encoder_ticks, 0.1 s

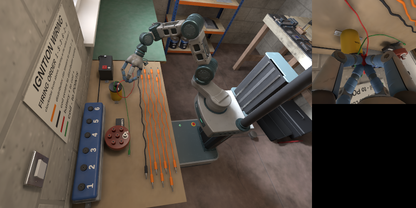R joints 59 -23 31 98 -53 31 -74, 615 -184 974, 45 52 -73, 9 79 61, 12, tips 0 -18 156, 17 0 156, 0 13 157, -13 0 157. Torso joints 580. Base. Camera 638 479 1715, -20 -53 -83, -98 15 14
2718,1781,2403,3161,1442,2405,1205,12,0,-18,156,17,0,156,0,13,157,-13,0,157,580,0,0,2048

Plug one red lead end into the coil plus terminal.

2726,1806,2528,3053,1388,2378,1057,0,0,-15,155,12,0,154,0,5,154,-7,0,154,580,0,0,2048
